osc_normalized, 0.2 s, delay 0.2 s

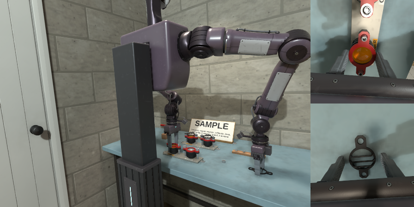R 290 -378 13, 0 0 -100, 100 -1 0, 74. L 238 72 68, 0 0 -100, -100 0 0, 55. Base. Camera -600 -560 439, 74 67 -11, 66 -75 -7

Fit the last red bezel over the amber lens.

[0.000, 0.000, 0.000, 0.003, 0.002, 0.000, 0.09, 0.000, 0.000, 0.003, 0.000, 0.000, 0.000, -0.26, 0.000, 0.000, 0.000]
